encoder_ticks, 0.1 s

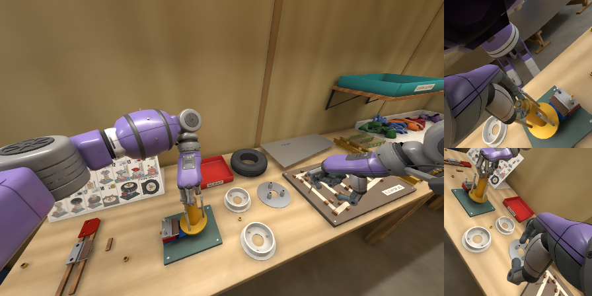R joints 92 84 -63 122 98 -61 -8, 420 -263 1067, 0 0 -100, 70 71 0, 20, tips 17 23 106, 17 71 107, 6 43 74, -10 40 66. L joints 107 26 -88 73 119 -108 -118, 456 106 1004, -1 -1 -100, 98 17 -1, 12, tips 15 -33 124, 23 -61 125, 6 -59 124, -10 -42 56. Torso joints 464. Base. Head 1 33. Camera 160 1 1372, 84 2 -54, 2 -100 0
3097,3004,1334,3437,3159,1357,1952,20,17,23,106,17,71,107,6,43,74,-10,40,66,3266,2345,1049,2882,3397,822,704,12,15,-33,124,23,-61,125,6,-59,124,-10,-42,56,464,0,0,2048,2061,2421

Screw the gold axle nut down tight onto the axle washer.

3097,3004,1334,3438,3158,1357,1954,20,17,23,106,16,71,107,6,43,74,-10,40,65,3267,2350,1048,2888,3395,824,712,0,17,-43,121,23,-55,123,6,-55,122,-10,-43,56,464,0,0,2048,2062,2420
